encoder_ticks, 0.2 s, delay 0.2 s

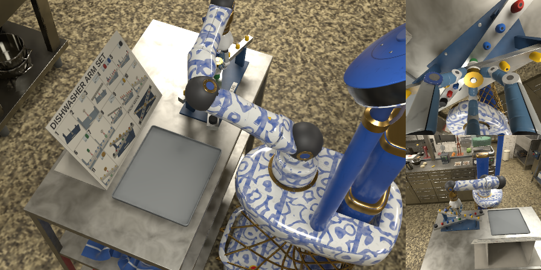R joints 161 -65 81 101 63 94 73, 419 -254 140, 0 0 -100, -92 -38 0, 28, tips 0 -22 146, 19 11 146, -20 10 146. Torso joints 525. Base. Camera 82 837 1360, 18 -53 -83, -93 -37 3
3883,1314,2970,3193,2769,3112,2878,28,0,-22,146,19,11,146,-20,10,146,525,0,0,2048

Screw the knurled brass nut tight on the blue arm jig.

3882,1320,2971,3193,2765,3108,3447,13,0,-4,138,-4,-2,133,2,0,134,524,0,0,2048
